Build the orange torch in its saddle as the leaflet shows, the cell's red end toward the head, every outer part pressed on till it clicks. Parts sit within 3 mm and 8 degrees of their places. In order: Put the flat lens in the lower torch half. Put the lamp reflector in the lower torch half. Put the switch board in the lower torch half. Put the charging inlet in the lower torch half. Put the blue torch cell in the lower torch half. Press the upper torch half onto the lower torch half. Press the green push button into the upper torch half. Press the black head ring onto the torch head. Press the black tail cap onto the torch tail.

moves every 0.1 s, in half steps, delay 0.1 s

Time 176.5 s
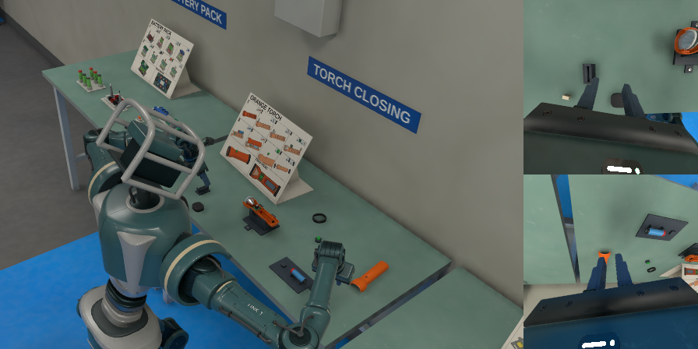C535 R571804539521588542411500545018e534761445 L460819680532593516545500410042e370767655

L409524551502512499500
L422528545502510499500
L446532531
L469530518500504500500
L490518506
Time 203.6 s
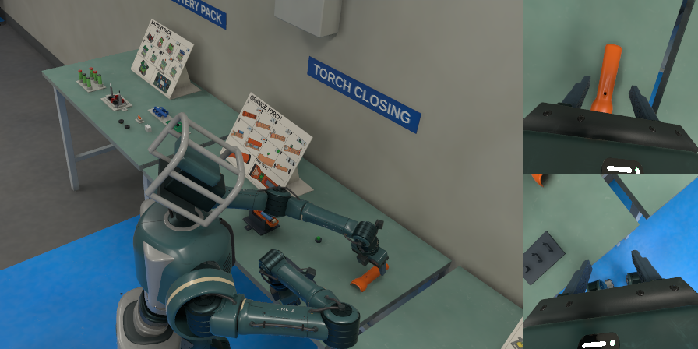C535 R544821526541591508519501402072e558755457 L610827581531590531570500429070e526780599

L502538508
L502536508500498500500
L501534506
L502528503
L502522503
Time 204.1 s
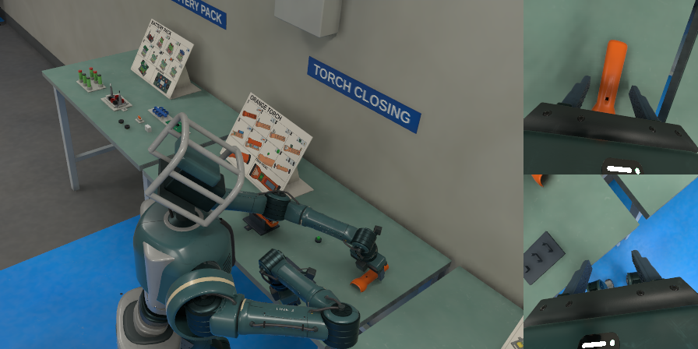C535 R544821526541591508519501402072e558755457 L610836583530590531571500430070e526783598

L502518503
hold
L502504499
hold
L500500500
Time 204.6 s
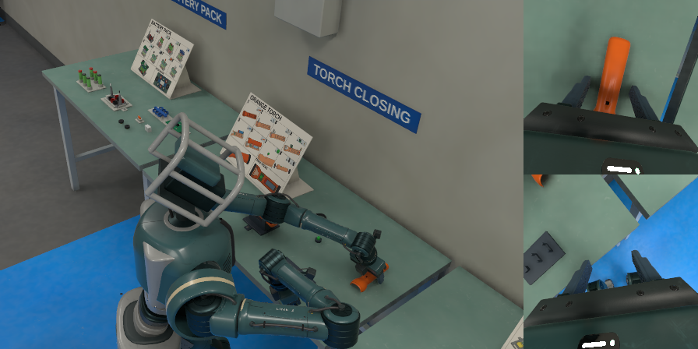C535 R544821526541591508519501402072e558755457 L610839583530590531571500430070e526784597

hold
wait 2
L500500500500500500460
L500500500500500500460
L500500500500500500460
L500500500500500500466
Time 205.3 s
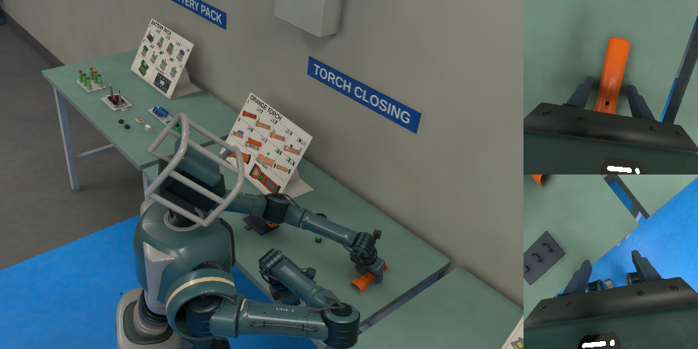C535 R544821526541591508519501402072e558755457 L610839583531590531571500430057e526784597

hold
hold
hold
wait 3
L497484502500502500500
L489470504500506500500
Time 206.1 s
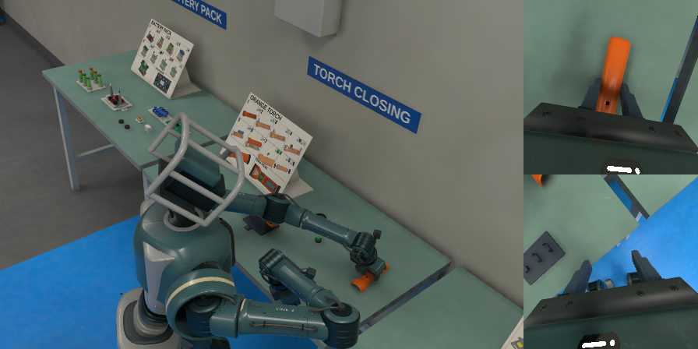C535 R544821526541591508519501402072e558755457 L610839583531590531571500430034e526784597

L468462516498514504500
L444466528498526508500
L425470539497534511500
L416474539497536511500
L415478540497536511500
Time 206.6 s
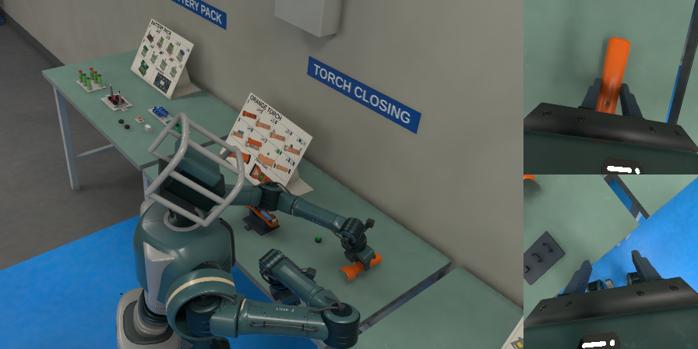C535 R544821526541591508519501402072e558755457 L600831588532591525558502419034e519784614

L416478539496538509500
L416480542496540509500
L416482542496540509500
L416482542497538506500
L417482541496538505500
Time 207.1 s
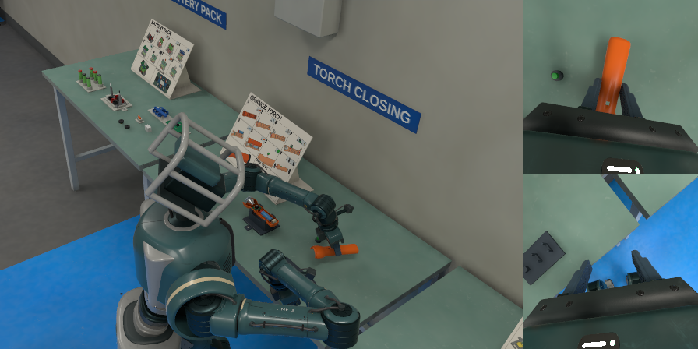C535 R544821526541591508519501402072e558755457 L578825598532594511527502404034e501782637

L417484541496540505500
L416486542498540504500
L417484541497538502500
L416484542496538500500
L417484541496540500500
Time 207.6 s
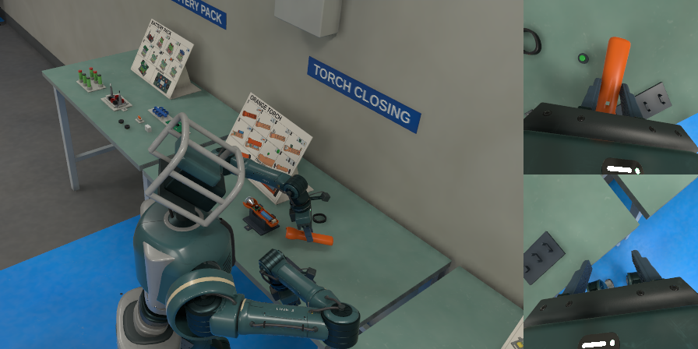C535 R544821526541591508519501402072e558755457 L559821608531595499496501400034e478776651

L417486544495540499500
L418486543495538499500
L418486543495538496500
L420486542495538496500
L419488545497540495500
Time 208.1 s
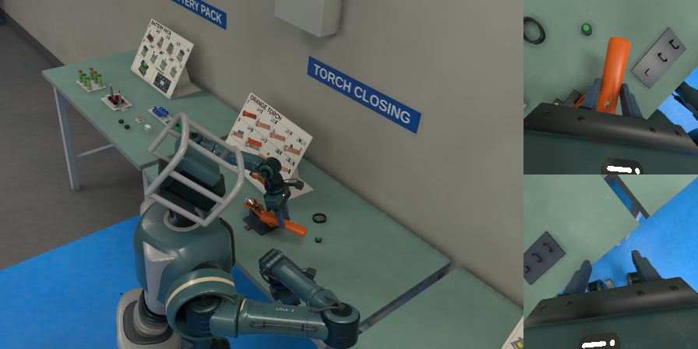C535 R544821526541591508519501402072e558755457 L535817620530594484459497409034e449765656

L418490546496540493500
L420490546495538491500e412452472
L427492545495536491500e427460471
L436496544495532491500e443472473
L454502536497526495500
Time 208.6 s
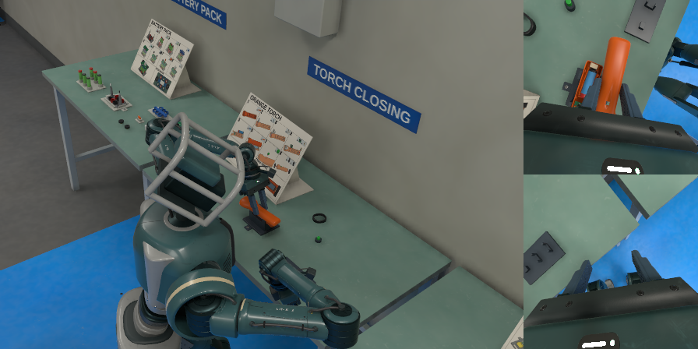C535 R544820526541591508519501402072e558755457 L514814632529591470431499428034e425751651

L475506528498518497500
L490508515
hold
L500500500
hold
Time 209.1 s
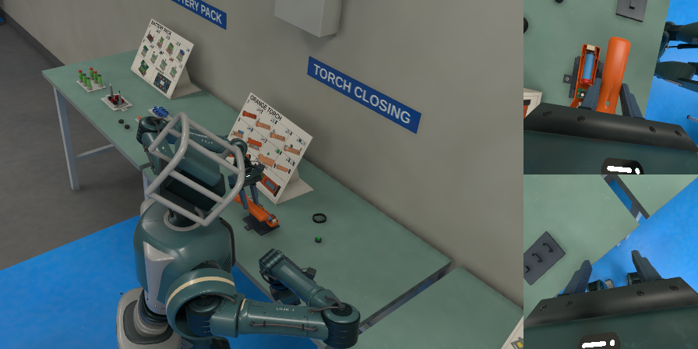C535 R544821526541591508519501402072e558755457 L508815638527590465422499438034e421749648

hold
L513502511
L525504523502500499500
L539506535
L544508539504498500500
L534520531
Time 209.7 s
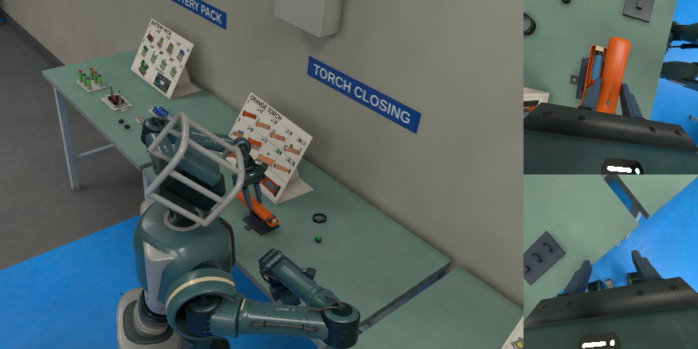C535 R544821526541591508519501402072e558755457 L512815642527590466422500438034e425751650

L519530517502498499500
L507530508
L501522502
L500518500
L500516500
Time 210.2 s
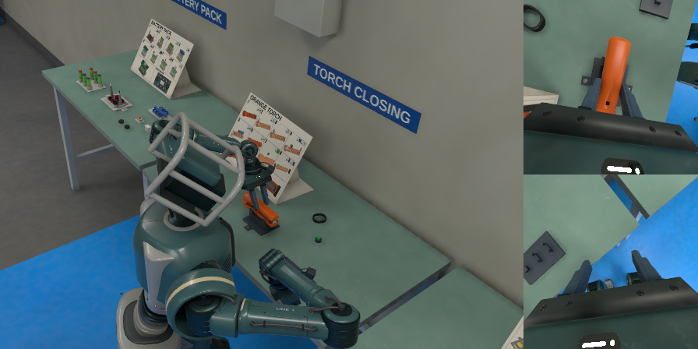C535 R544821526541591508519501402072e558755457 L517821646528590467422501437034e430754653

L500516500
L500514500
L500512500
L500512500
L500516500
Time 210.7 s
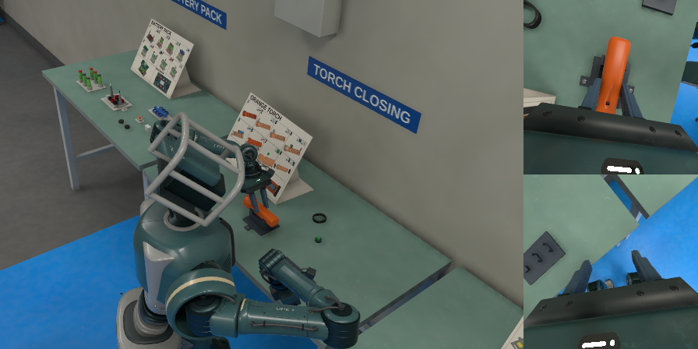C535 R544820526541591508519501402072e558755457 L517824646528590467422501437034e431754653

L498520501
L497524499
L497526499
hold
hold
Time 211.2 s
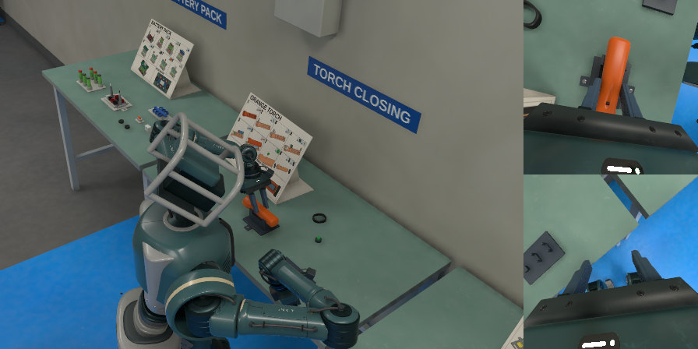C535 R544820525541591509519501402072e558755457 L517825646529590467422502437034e431754653

L500518500
L500512500
L499506498
L499498498
hold
hold
